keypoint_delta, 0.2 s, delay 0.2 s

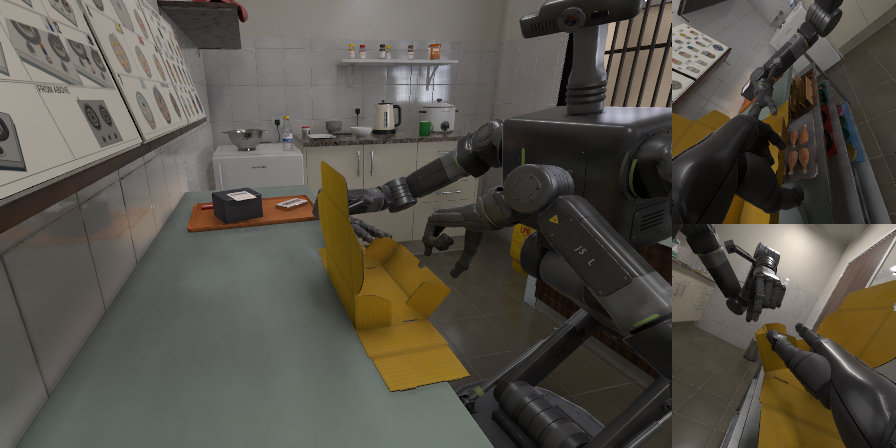R 64 346 742, 32 76 -56, 13 -62 -77, 49, tips 69 88 87, 34 146 93, 6 157 97, -23 146 96, -49 124 82. L 195 289 625, -25 96 13, 51 24 -82, 35, tips 15 -12 125, 15 -82 126, 6 -43 74, -10 -41 66, -22 -39 60. Base. Camera 1169, 0 33 95, 100 1 0

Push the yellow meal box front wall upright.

R497504499507497499504504505t500500500i500500500m500500500r499501497l498498502 L477521498493499497488493503t500500500i500500500m500500500r500500500l500500500 B500500500
